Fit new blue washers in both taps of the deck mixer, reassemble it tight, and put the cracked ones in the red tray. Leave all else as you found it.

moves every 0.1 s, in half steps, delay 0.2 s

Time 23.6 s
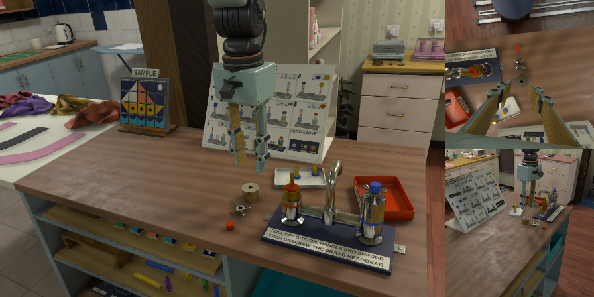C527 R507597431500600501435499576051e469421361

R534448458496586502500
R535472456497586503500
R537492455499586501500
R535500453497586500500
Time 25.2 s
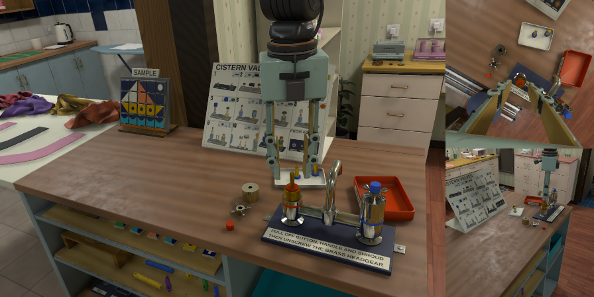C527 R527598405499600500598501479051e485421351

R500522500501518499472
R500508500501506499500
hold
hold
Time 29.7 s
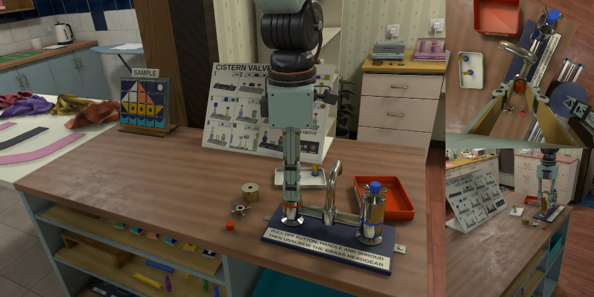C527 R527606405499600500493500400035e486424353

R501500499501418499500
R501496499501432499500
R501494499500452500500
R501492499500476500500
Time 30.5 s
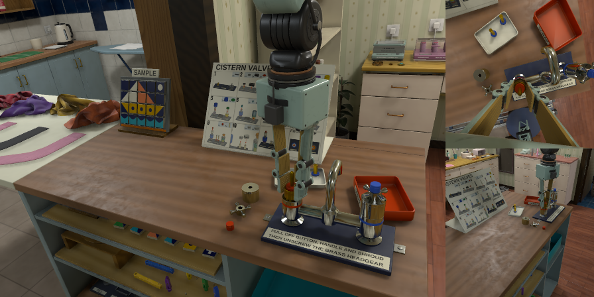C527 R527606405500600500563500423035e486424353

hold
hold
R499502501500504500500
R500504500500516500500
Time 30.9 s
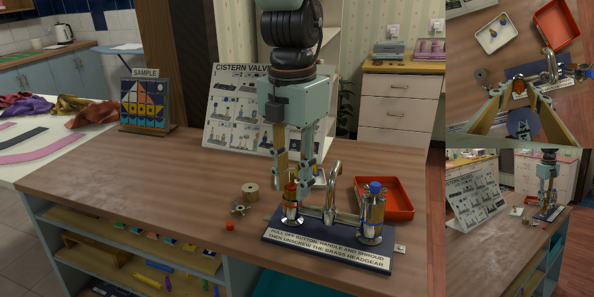C527 R528605405500600500564500423045e486423353

R500506500500534500500
R500506500500558500500
R500502500500576500500
R500500500500584500500
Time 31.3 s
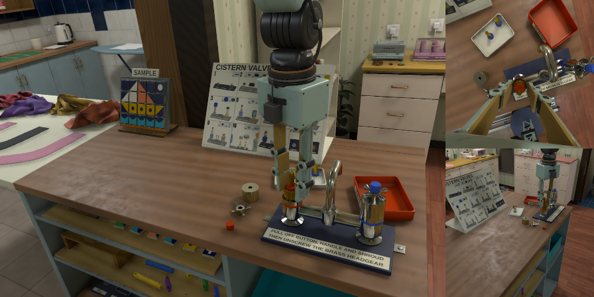C527 R527606405500600500550500413045e486424353

R500500500500584500500
R499500499500584500500
R500500500500584500500
R500500500500584500500
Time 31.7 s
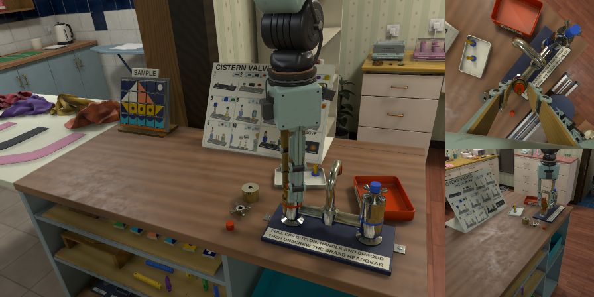C527 R527606405500600500491500400045e486424353

R500500500500584500500
R500500500500584500500
R500500500500584500500
R500500500500584500500
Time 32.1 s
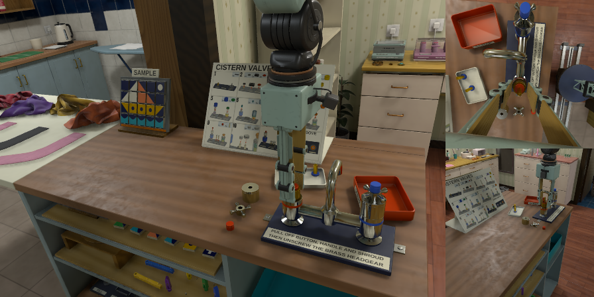C527 R527606405500600500435500424045e486424353

R500500500500584500500
R500500500500584500500
R500500500500584500500
R500500500500584500500
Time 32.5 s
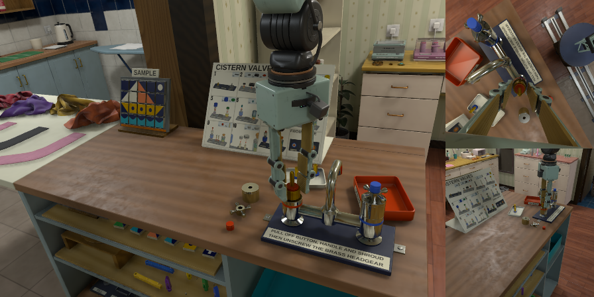C527 R527606405500600500403500475045e486424353

R500500500499584501500
R500500500499584501500
R500500500500584500500
R500500500500584500500
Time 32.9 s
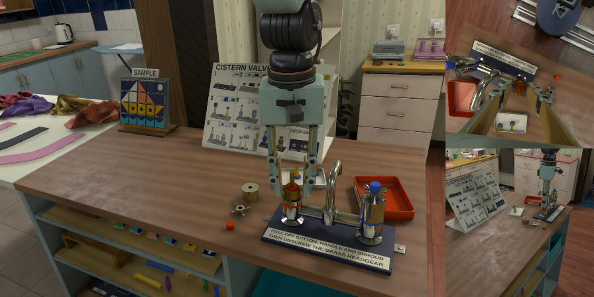C527 R527606405500600500407500536045e486424353

R500500500500584500500
R500500500500584500500
R499500499500584500500
R500498500500584500500
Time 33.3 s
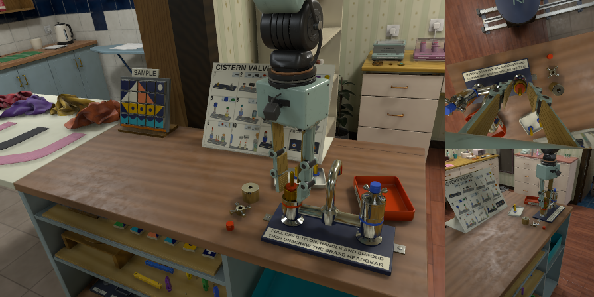C527 R527606405500600500445500583045e486424353

R500500500500584500500
R500500500500584500500
R500500500500584500500
R500500500500584500500
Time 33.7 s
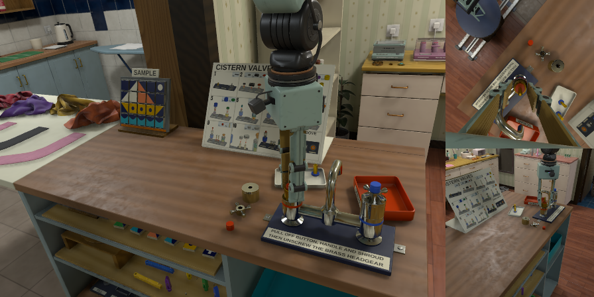C527 R527606405500600500503500600045e486424353

R500500500500584500500
R500500500500584500500
R500500500500584500500
R500500500500582500500
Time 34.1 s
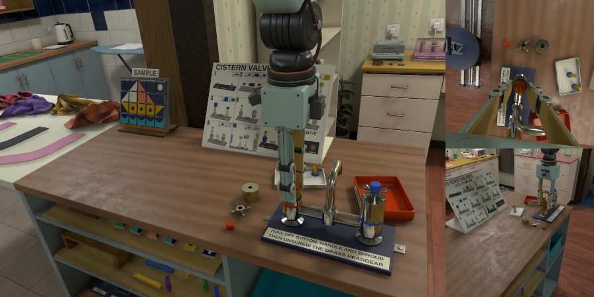C527 R527606405500600500561500580045e486424353

R500500500500570500500
R500500500500552500500
R500500500500528500500
R500500500500510500500
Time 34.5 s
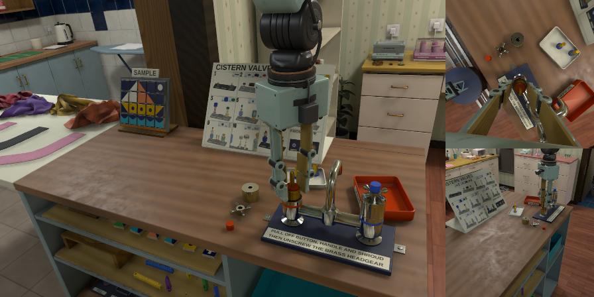C527 R527606405500600500593500536045e486424353

hold
R500500500500500500478
hold
hold
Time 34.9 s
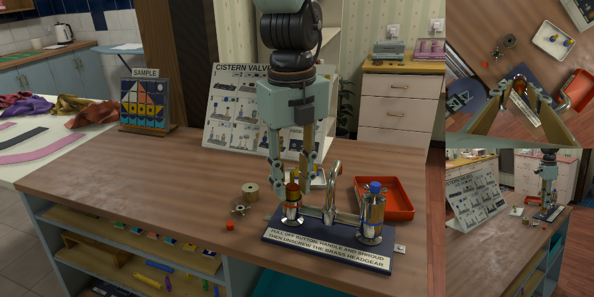C527 R527606405500600500596500528045e486424353

hold
hold
hold
R500500500500498500490
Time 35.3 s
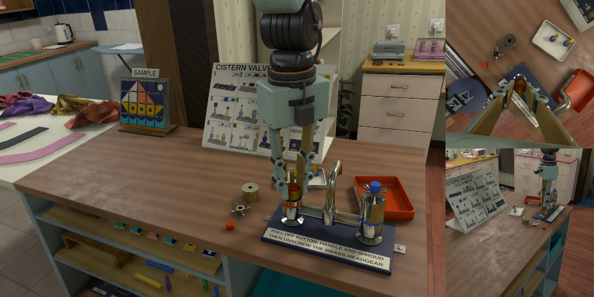C527 R527606405500600500596500528032e486424353

R500500500500486500500
R500498500500470500500
R500498500500446500500
R500498500500428500500
R499498501500418500500
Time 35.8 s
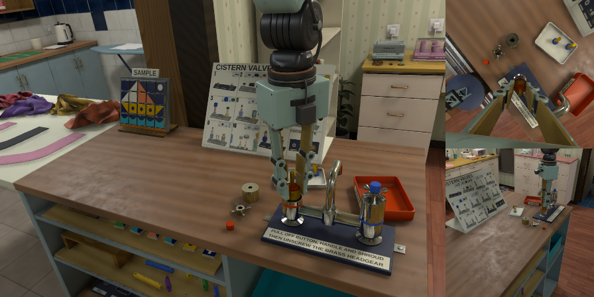C527 R527606405500600500591500542032e486424353

R497498500500416500500
R499498499500416500500
R499498499500416500500
R499498499500416500500
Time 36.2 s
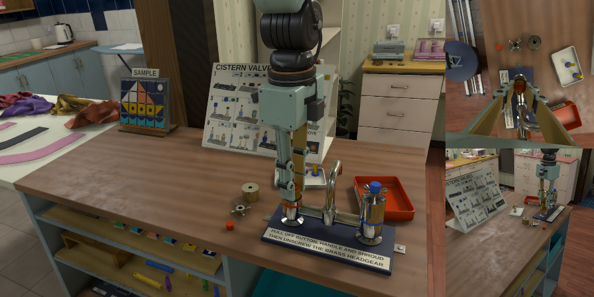C527 R528606405500600500551500586032e486424353

R499500499500416500500
R499500499500416500500
R499500499500416500500
R497500497500414500500
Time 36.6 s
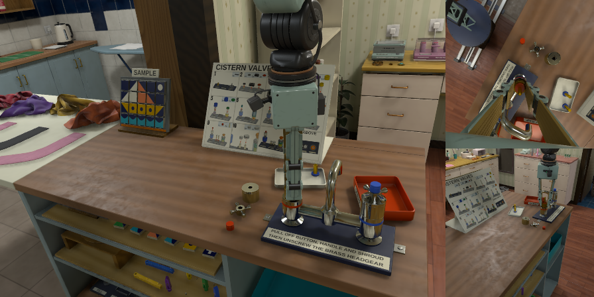C527 R528606405500600500493500600032e486424353

R497500497500414500500
R497500497500416500500
R497500497500416500500
R497500497500416500500
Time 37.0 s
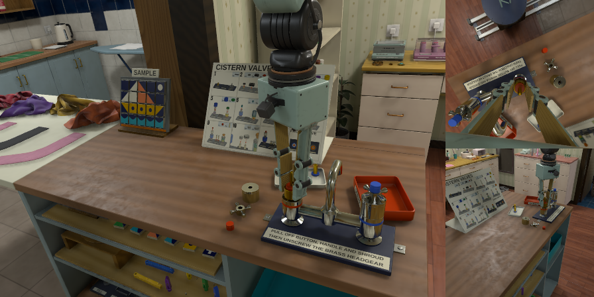C527 R528606405500600500436500577032e486424353

R498500496500416500500
R498500496500416500500
R498500496500416500500
R498500496500416500500
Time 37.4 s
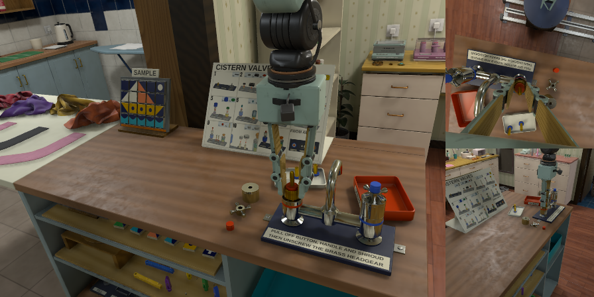C527 R527606405500600500403500526032e486424353

R500500497500416500500
R500500497500414500500
R500500497500416500500
R500500497500416500500
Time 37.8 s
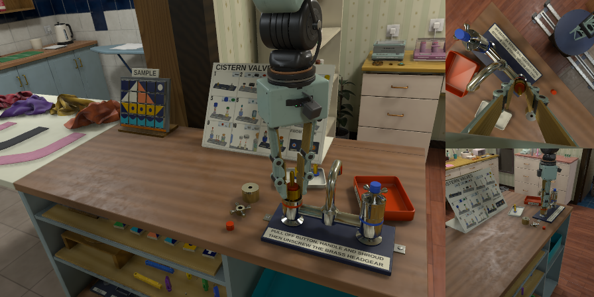C527 R527606405500600500406500465032e486424353

R500500497500416500500
R501500496500416500500
R503500497500416500500
R501500499500416500500
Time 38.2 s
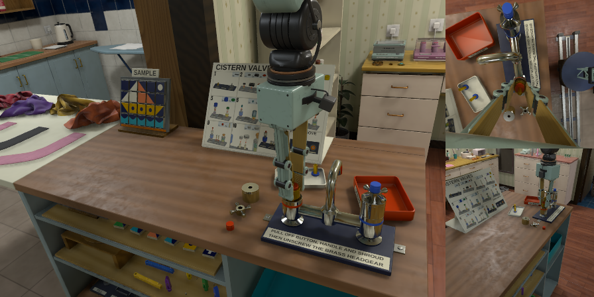C527 R527606405500600500444500417032e486424353

R501500499500416500500
R501500499500414500500
R501500499500416500500
R501500499500416500500
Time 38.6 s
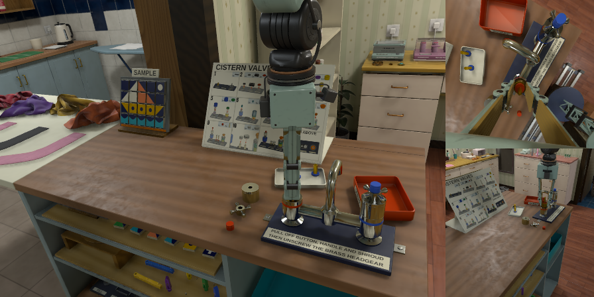C527 R527606405500600500502500400032e486424353

R501498499500426500500
R501496499500444500500
R501494499500466500500
hold
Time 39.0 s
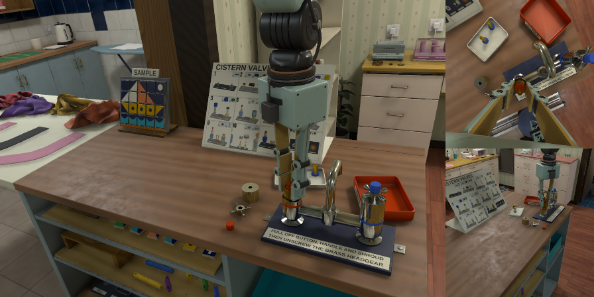C527 R527606405500600500555500417032e486423353

hold
R501494499500500500513
hold
hold
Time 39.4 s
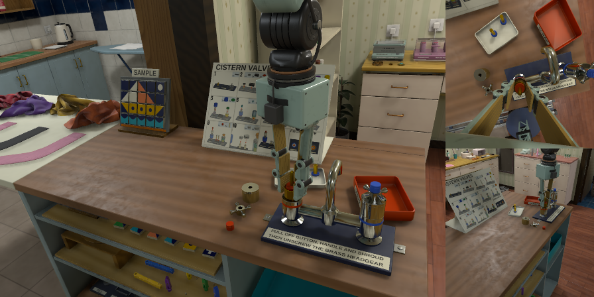C527 R527606405500600500564500423032e486423353

hold
R499502501500502500500
R500502500500512500500
R500504500500526500500
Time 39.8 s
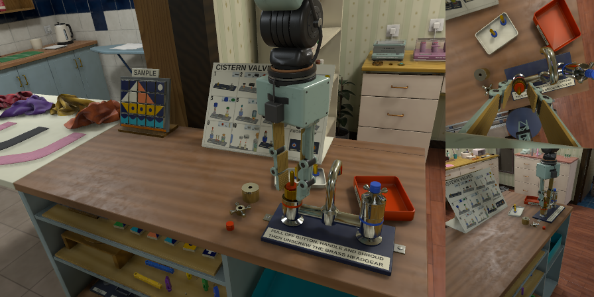C527 R527605405500600500564500423046e486423353

R500504500500548500500
R500502500500570500500
R500500500500582500500
R500500500500584500500
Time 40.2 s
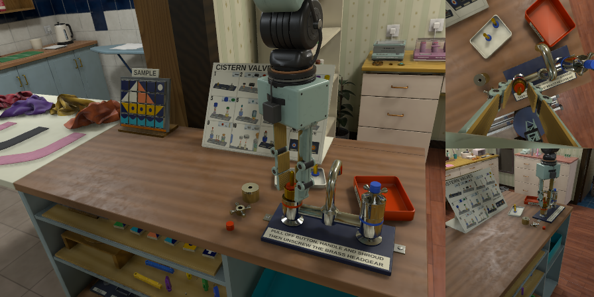C527 R527606405500600500542500409045e486423353

R500500500500584500500
R500500500500584500500
R500500500500584500500
R500500500500584500500
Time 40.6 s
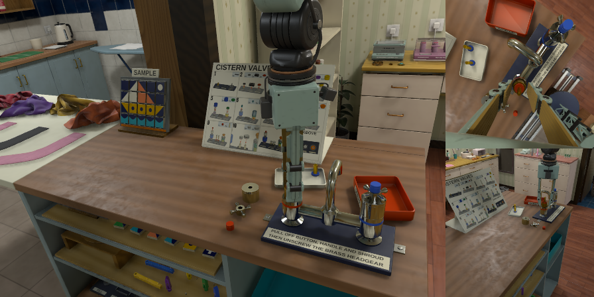C527 R527606405500600500482500402045e486423353

R500500500500584500500
R500500500500584500500
R500500500500584500500
R500500500500584500500
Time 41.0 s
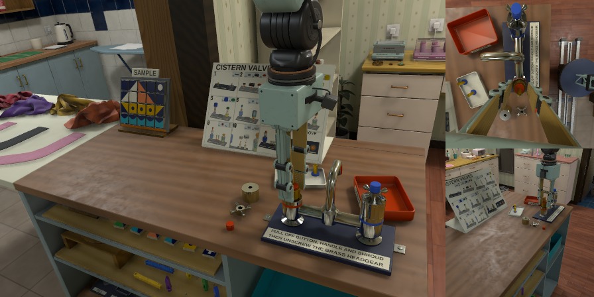C527 R527606405500600500428500430045e486423353

R500500500500586500500
R500500500500586500500
R500500500500584500500
R500500500500584500500
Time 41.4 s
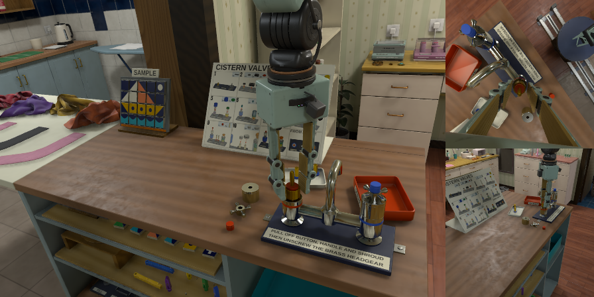C527 R527606405500600500401500485045e486423353

R500500500500584500500
R500500500500584500500
R500500500501584501500
R500500500501584501500
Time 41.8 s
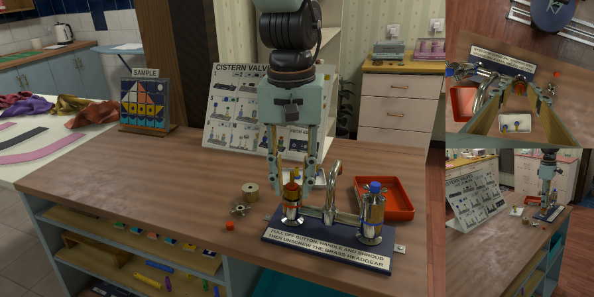C527 R527606405500600500411500545045e486423353

R500500500500584500500
R499500501499584501500
R499500501499584501500
R501500499500584500500
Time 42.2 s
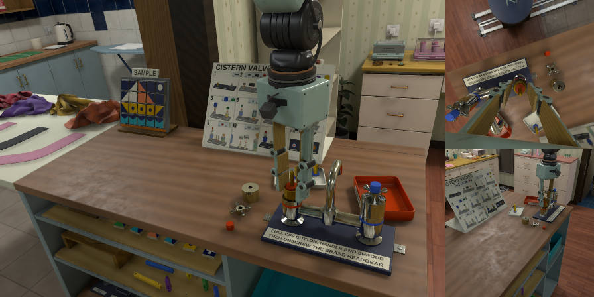C527 R527606405500600500453500589046e486423353

R500500500500586500500
R500500500500586500500
R500500500500584500500
R500500500500584500500
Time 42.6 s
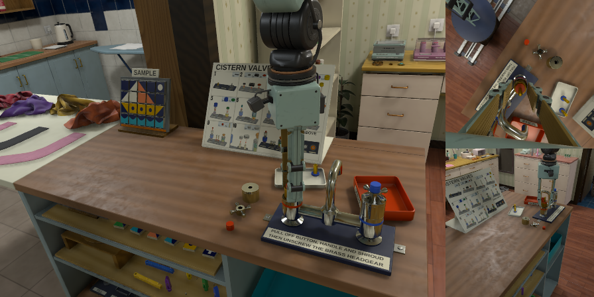C527 R527606405500600500514500599046e486423353

R500498500500584500500
R500500500500584500500
R500500500500584500500
R500500500500584500500
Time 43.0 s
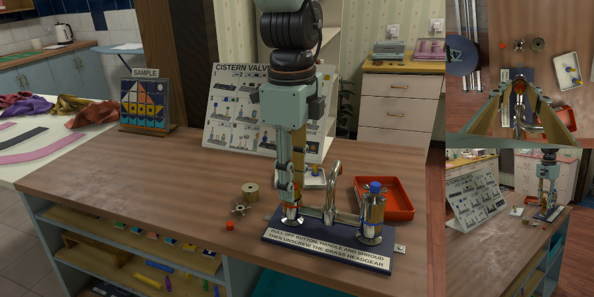C527 R527606405500600500569500573045e486423353

R500500500500584500500
R500500500500582500500
R500500500500568500500
R500500500500548500500
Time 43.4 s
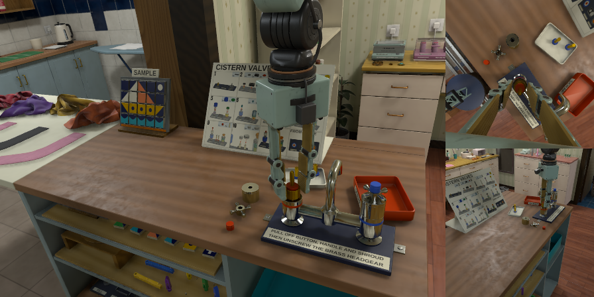C527 R527606405500600500598500520045e486423353

R500500500500524500500
hold
R500500500500500500500
R500500500500500500478
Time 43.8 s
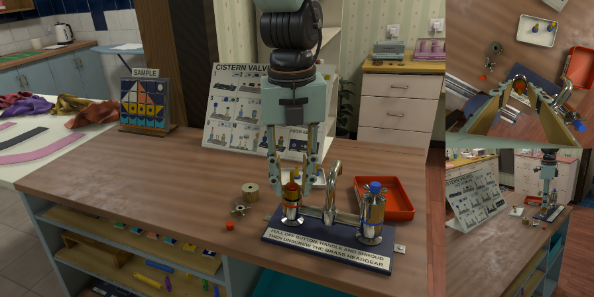C527 R527606405500600500599500490046e486423353

hold
hold
hold
hold
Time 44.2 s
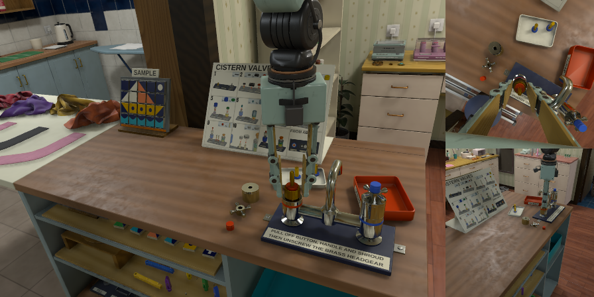C527 R527606405500600500599500490033e486423353

hold
R500500500500496500490
R500498500500484500500
R500498500500466500500
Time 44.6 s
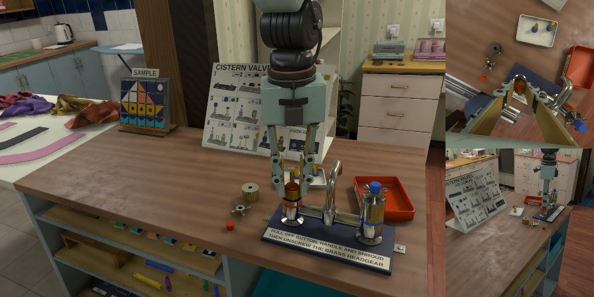C527 R527606405500600500600500491032e486423353

R500498500500442500500
R500498500500424500500
R500498500500416500500
R500498500500416500500
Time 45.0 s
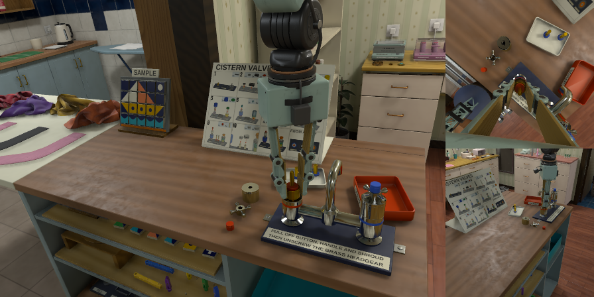C527 R527606405500600500596500529032e486423353

R500498500500416500500
R499498499500416500500
R499498499500414500500
R499498499500416500500
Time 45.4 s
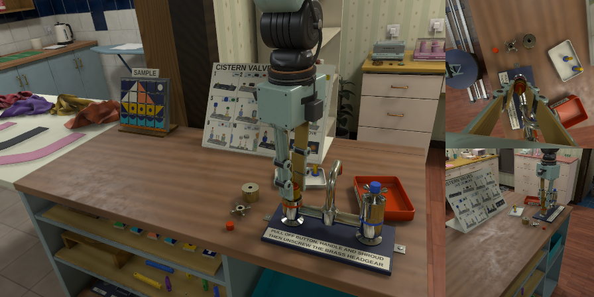C527 R527606405500600500562500579032e486423353

R499498499500416500500
R499498499500416500500
R499498499500416500500
R499498499500414500500
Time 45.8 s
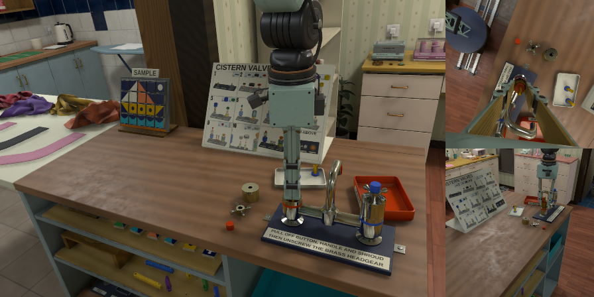C527 R527606405500600500505500600032e486423353

R499498499500414500500
R499498499500416500500
R499498499500416500500
R499498499500416500500
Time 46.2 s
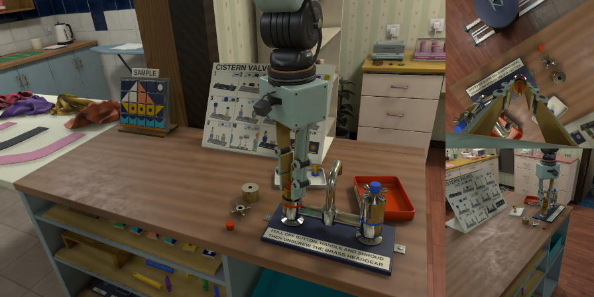C527 R527606405500600500446500584032e486423353

R499498499500416500500
R500498497500416500500
R500500497500416500500
R500500497500414500500
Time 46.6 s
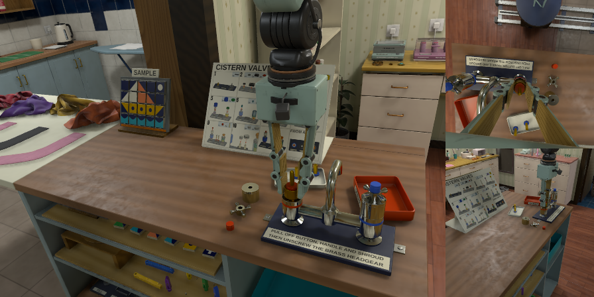C527 R527606405500600500407500537032e486423353

R500500497500414500500
R500500497500416500500
R500500497500416500500
R500500497500416500500
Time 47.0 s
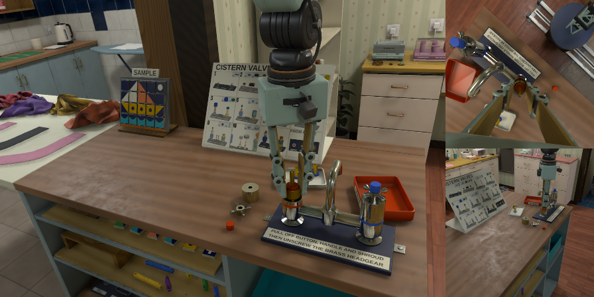C527 R527606405500600500403500476032e486423353

R500500497500416500500
R500500497500416500500
R500500497500414500500
R500500497500416500500
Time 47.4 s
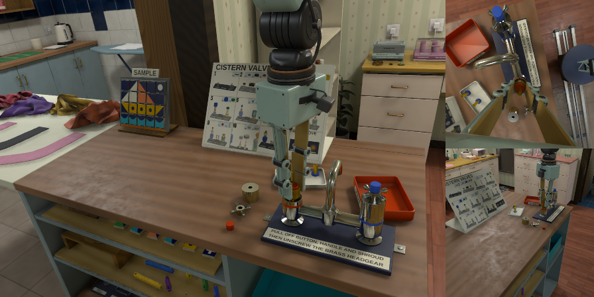C527 R527606405500600500435500424032e486423353

R501500499500416500500
R501500499500416500500
R501500499500416500500
R501500499500416500500
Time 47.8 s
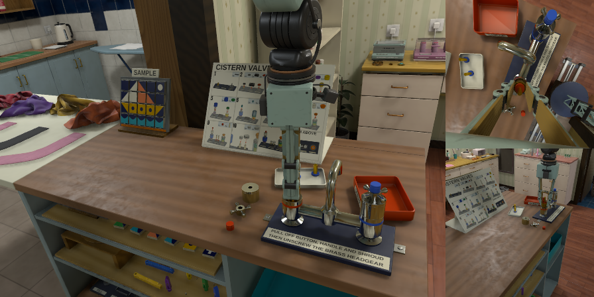C527 R527606405500600500491500400032e486423353

R501500499500414500500
R501498499500424500500
R501496499500440500500
R501494499500462500500
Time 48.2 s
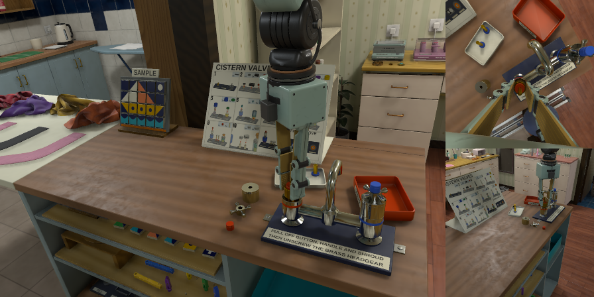C527 R527606405500600500549500413032e486423353

R501494499500482500500
hold
hold
R500492500500502500513
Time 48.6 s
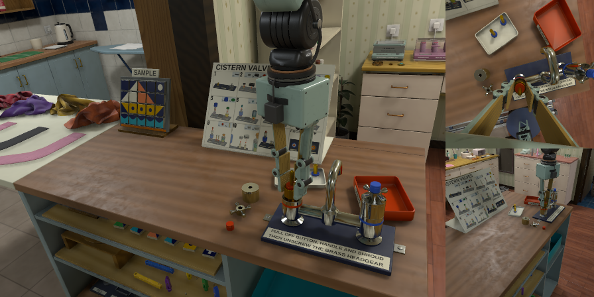C527 R527606405500600500564500423032e486423353

hold
hold
R501500499500500500500
R500504500500502500500
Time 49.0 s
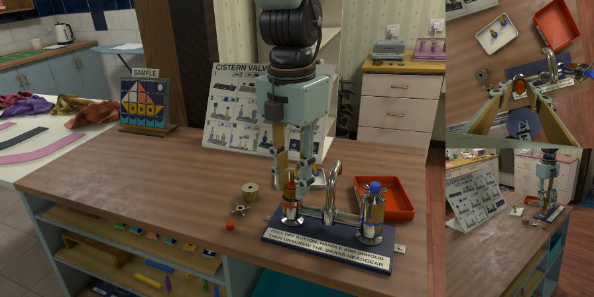C527 R527604405500600500563500423046e486422352

R500504500500514500500
R500504500500532500500
R500504500500556500500
R499502499500574500500
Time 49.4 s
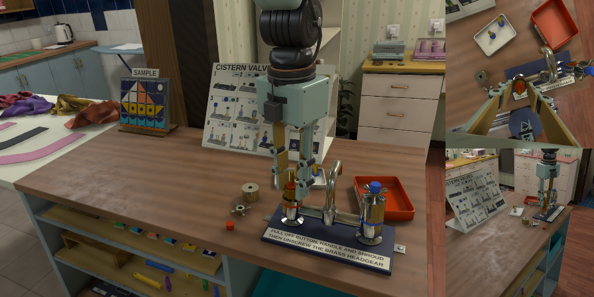C527 R527605405500600500555500416046e486423353

R500500500500584500500
R500500500500584500500
R500500500500584500500
R500500500500584500500
